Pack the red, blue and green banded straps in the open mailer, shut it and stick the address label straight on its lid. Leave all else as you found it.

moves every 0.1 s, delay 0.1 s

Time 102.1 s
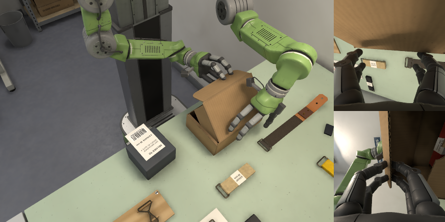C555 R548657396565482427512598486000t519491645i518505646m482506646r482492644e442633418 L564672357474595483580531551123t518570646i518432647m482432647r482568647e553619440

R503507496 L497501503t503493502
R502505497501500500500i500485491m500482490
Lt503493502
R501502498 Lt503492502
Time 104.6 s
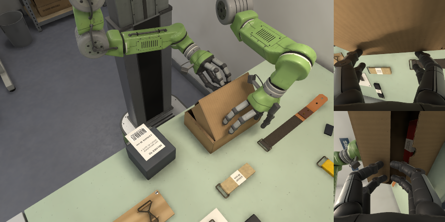C555 R546666397563530428480595522011t518481645i518509644m482510644r482488644e436631417 L561672360471595488589531533118t519566647i518432647m482432647r482568647e553619439

R497508505514500512500 L497501505501505500500t500502499
R497510505512500510500t500494503r500491503 L497501506500507500500
R497511505509500507500t500496502 L497501508500510500500i500501500
R497512505506500505500 L496501510501513500500
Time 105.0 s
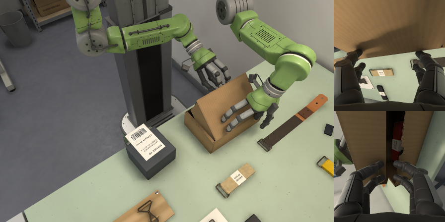C555 R545670399556552436465585539021t518481647i518518646m482518646r482481646e436631418 L560672361470595491591531526120t519567647i518431647m482432647r482568647e552618439

R497513505504500503500i500501500 L496502510501515500500t500501500
R498511504 L496502510500515500500
R498508504501499501500 L497502510500514500500i500504501
R498505503 L497502508500511499500
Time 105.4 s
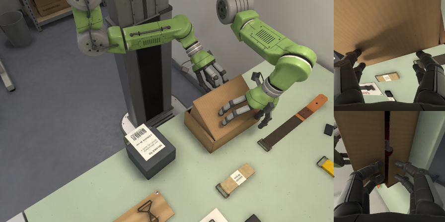C555 R544676401554558439462581544024t518480647i518520647m482520647r482480647e437631418 L558671364468595497594532508123t519568647i518430646m482432647r482568647e553618438

R499503503t501497500 L498503506500508499500
L499504505500505499500i500505502
L500505504500504498500i500506502
R500499501 L499507504500504495500
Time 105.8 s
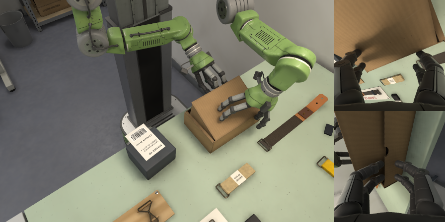C555 R543678401554558439461581544023t519481646i518520647m482520647r482480647e436631418 L558672366467595501595533498123t519568647i518430646m482432647r482568647e553617438

Rt500496501 L498509504500505493500i500507502
Rt500495501 L498510503499505490500i500508502
L498511503499504488500
L498510503499502487500i500509503
